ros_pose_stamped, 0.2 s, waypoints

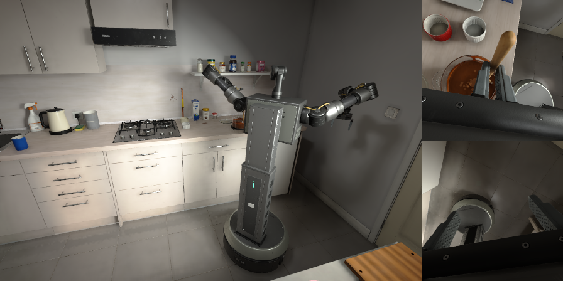R 562 -388 1078, 0 0 -100, 0 -100 0, 110. L 451 429 1156, 52 -41 -75, -62 -78 -1, 11. Base. Camera -1307 -431 1618, 75 53 -40, 58 -81 1
right_pose: {position: {x: 0.5618, y: -0.3880, z: 1.0776}, orientation: {x: -1.000, y: 0.000, z: 0.000, w: 0.001}}
right_gripper: {position: 0.1100}
left_pose: {position: {x: 0.4513, y: 0.4294, z: 1.1558}, orientation: {x: 0.882, y: -0.310, z: 0.337, w: 0.115}}
left_gripper: {position: 0.0109}
base: {forward: 0.0000, left: 0.0000, turn_left: 0.000}

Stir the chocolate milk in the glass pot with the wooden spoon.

right_pose: {position: {x: 0.5637, y: -0.3865, z: 1.0773}, orientation: {x: -1.000, y: 0.000, z: 0.000, w: 0.000}}
left_pose: {position: {x: 0.5011, y: 0.4339, z: 1.1546}, orientation: {x: 0.881, y: -0.309, z: 0.337, w: 0.118}}
left_gripper: {position: 0.0000}
